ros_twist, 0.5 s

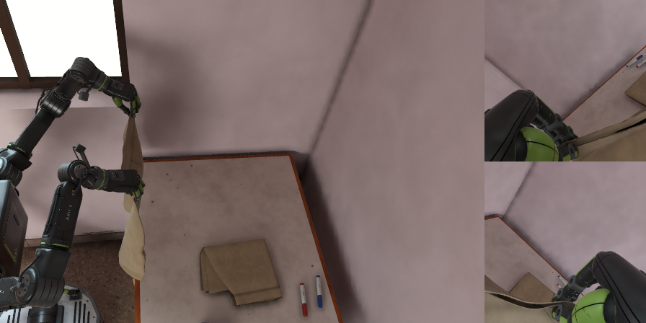R 496 -1 569, 24 4 -97, 95 19 24, 0, tips 16 39 125, 22 51 126, 8 51 126, -12 47 122, -28 49 110. L 495 335 573, 25 -4 -97, -95 17 -25, 0, tips 16 -39 125, 22 -51 126, 5 -49 126, -13 -47 122, -28 -49 109. Base. Camera 560 -776 1673, 20 61 -77, 98 -17 13

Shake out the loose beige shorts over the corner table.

right_twist: {linear: {x: -0.008, y: 0.001, z: 0.003}, angular: {x: 0.00, y: -0.01, z: 0.00}}
right_gripper: {position: 0.000}
right_thumb: {thumb_x: 0.000, thumb_y: 0.000, thumb_z: 0.000}
right_index: {index_x: 0.000, index_y: 0.000, index_z: 0.000}
right_middle: {middle_x: 0.000, middle_y: 0.000, middle_z: 0.000}
right_ring: {ring_x: 0.000, ring_y: 0.000, ring_z: 0.000}
right_little: {little_x: 0.000, little_y: 0.000, little_z: 0.000}
left_twist: {linear: {x: -0.008, y: 0.002, z: 0.002}, angular: {x: 0.00, y: -0.01, z: 0.00}}
left_gripper: {position: 0.000}
left_thumb: {thumb_x: 0.000, thumb_y: 0.000, thumb_z: 0.000}
left_index: {index_x: 0.000, index_y: 0.000, index_z: 0.000}
left_middle: {middle_x: 0.000, middle_y: 0.000, middle_z: 0.000}
left_ring: {ring_x: 0.000, ring_y: 0.000, ring_z: 0.000}
left_little: {little_x: 0.000, little_y: 0.000, little_z: 0.000}
cmd_vel: {linear: {x: -0.001, y: 0.000}, angular: {z: 0.000}}
